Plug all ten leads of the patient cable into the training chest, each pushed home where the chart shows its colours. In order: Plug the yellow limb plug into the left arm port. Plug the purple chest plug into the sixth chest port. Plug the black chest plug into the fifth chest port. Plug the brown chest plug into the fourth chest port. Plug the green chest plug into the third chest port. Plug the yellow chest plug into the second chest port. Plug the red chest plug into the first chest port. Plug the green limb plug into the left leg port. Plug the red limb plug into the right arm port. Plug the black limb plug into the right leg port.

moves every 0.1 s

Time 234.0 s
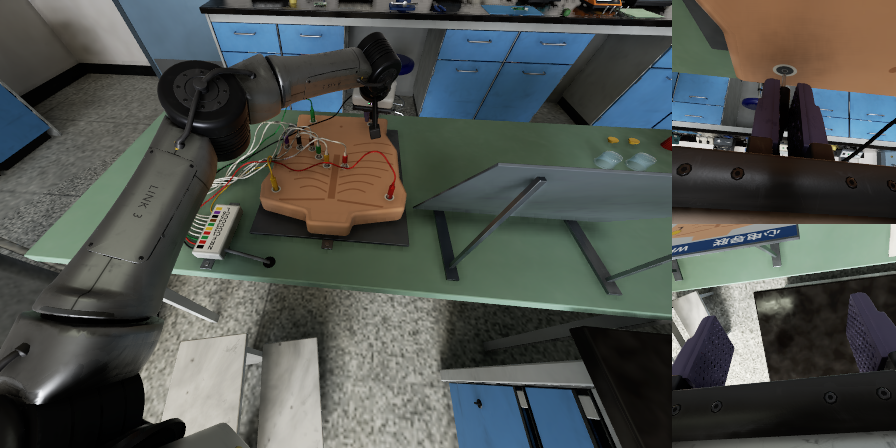C556 R640509270502591542600500494094e610522197 L523586403510586549402500521011e454544330

L500509499
L500510499
L500512499
L500513498
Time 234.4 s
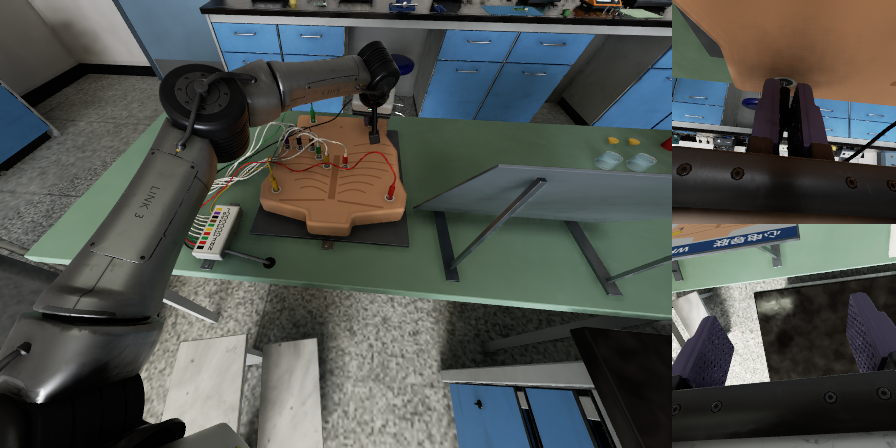C556 R640509270502591542600500494094e610522197 L523589403511586550402500521011e453545330

L500513498
L500515498
hold
hold
L500506498
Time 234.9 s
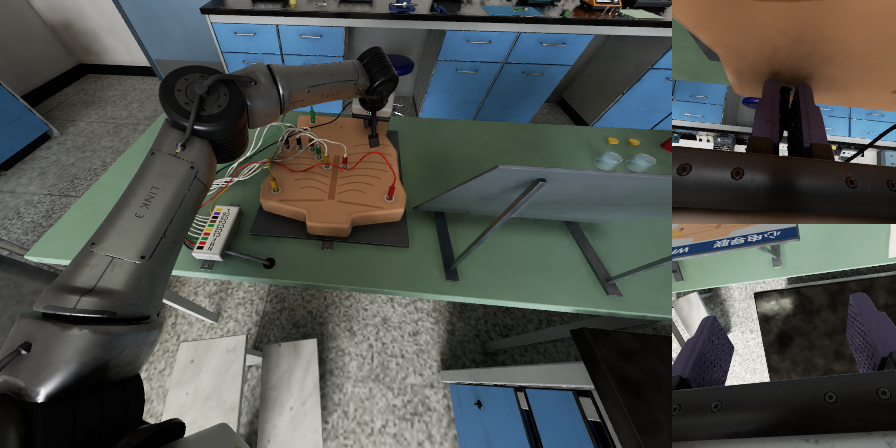C556 R640509270502591542600500494094e610522197 L524590402511585551402500521011e453545331

L500502498498500501513
hold
hold
hold
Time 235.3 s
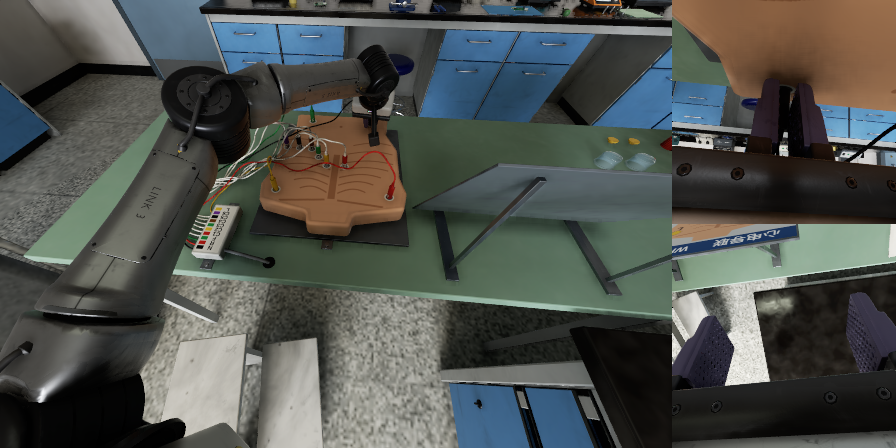C556 R640509270502591542600500494094e610522197 L524590403510586550402499521016e453545331

L500500499
hold
L500497500
L498490493
